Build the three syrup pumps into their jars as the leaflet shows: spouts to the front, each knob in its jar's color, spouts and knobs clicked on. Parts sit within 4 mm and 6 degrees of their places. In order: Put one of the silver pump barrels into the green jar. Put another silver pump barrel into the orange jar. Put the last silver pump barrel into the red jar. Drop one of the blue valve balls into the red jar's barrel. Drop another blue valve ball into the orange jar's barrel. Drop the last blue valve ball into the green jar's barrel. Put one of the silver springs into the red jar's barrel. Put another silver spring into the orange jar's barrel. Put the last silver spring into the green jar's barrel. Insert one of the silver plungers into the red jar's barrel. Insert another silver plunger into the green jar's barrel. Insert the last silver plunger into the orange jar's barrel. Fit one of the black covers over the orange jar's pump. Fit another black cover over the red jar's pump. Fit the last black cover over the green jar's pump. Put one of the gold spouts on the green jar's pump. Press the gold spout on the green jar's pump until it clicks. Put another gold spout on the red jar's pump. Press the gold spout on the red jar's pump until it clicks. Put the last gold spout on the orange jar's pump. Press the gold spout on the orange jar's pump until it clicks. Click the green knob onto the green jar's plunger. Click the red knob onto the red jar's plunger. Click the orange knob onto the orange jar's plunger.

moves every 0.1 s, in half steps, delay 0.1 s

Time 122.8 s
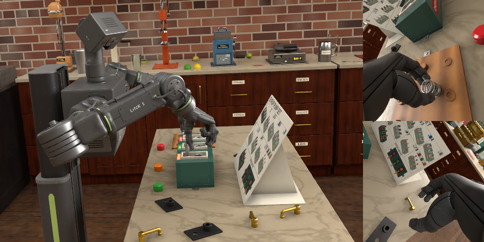C514 R508602566500600500587500550041t513512605i520566606m505566605r492534555l482532550e426583521 L496654779501600500452501588022t512479605i520444605m505445606r492466555l482467550e422584780

Lt501491498i499504499m500502498r500500499l500500499
Lt501489498r500500497l501500498
Li499505499m500503499
Lt501491498l501500498
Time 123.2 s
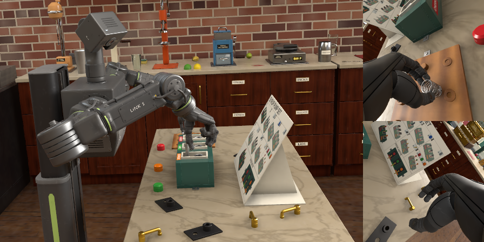C514 R508602566500600500587500550041t513512605i520566606m505566605r492534555l482532550e426583521 L496654779501600500452501588020t512478604i520445605m506446605r492466554l482467549e422584780

Lr500500498l500500498
Lt500492498r500500498l500500498
hold
Lr500500498l500500498
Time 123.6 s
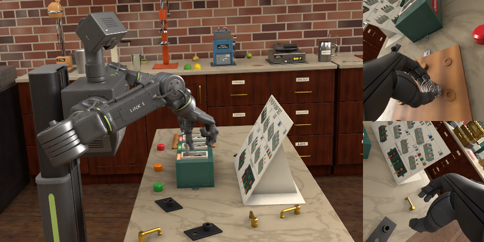C514 R508602566500600500587500550041t513512605i520566606m505566605r492534555l482532550e426583521 L496654779501600500452501588020t512477604i520444605m506445605r492466551l482467547e422584780

L499496499
L499478499
L499456496r500499499l500499499
L500430477500502500500
